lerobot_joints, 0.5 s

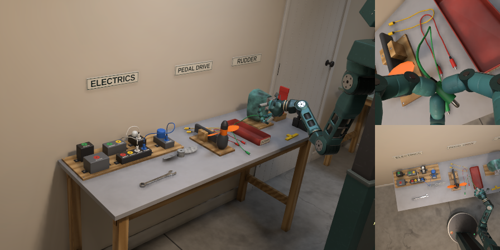R joints 11 8 107 58 -54 118, 594 31 992, 64 26 -72, -54 -51 -67, 10, tips 0 -11 136, 13 7 137, -12 7 137. Torso joints 728. Base. Camera -918 1329 1773, 80 -44 -41, -45 -89 9
{"j1.pos": 11.3, "j2.pos": 8.2, "j3.pos": 107.4, "j4.pos": 58.3, "j5.pos": -53.5, "j6.pos": 118.5, "grip.pos": 7, "thumb_x.pos": 0.0, "thumb_y.pos": -10.7, "thumb_z.pos": 135.8, "index_x.pos": 12.9, "index_y.pos": 7.5, "index_z.pos": 137.3, "middle_x.pos": -12.3, "middle_y.pos": 7.1, "middle_z.pos": 137.0, "t1.pos": 727.9, "forward.pos": 0.0, "left.pos": 0.0, "turn_left.pos": 0.0}

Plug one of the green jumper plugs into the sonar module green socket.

{"j1.pos": 14.9, "j2.pos": 18.2, "j3.pos": 120.0, "j4.pos": 59.7, "j5.pos": -72.1, "j6.pos": 118.6, "grip.pos": 0, "thumb_x.pos": 0.0, "thumb_y.pos": -5.7, "thumb_z.pos": 131.8, "index_x.pos": -0.1, "index_y.pos": 1.5, "index_z.pos": 128.4, "middle_x.pos": -0.3, "middle_y.pos": 2.1, "middle_z.pos": 128.0, "t1.pos": 727.9, "forward.pos": 0.0, "left.pos": 0.0, "turn_left.pos": 0.0}
